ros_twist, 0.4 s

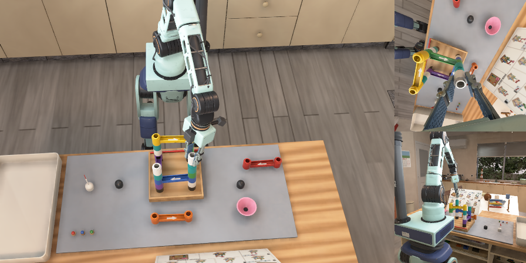R 509 66 280, 10 -14 -98, 81 59 0, 31. Base. Camera 1231 16 1541, -55 5 -83, 7 100 1

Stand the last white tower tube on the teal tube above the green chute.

twist: {linear: {x: -0.002, y: -0.003, z: -0.013}, angular: {x: 0.00, y: 0.00, z: 0.00}}
gripper: {position: 0.000}
cmd_vel: {linear: {x: 0.000, y: 0.000}, angular: {z: 0.000}}
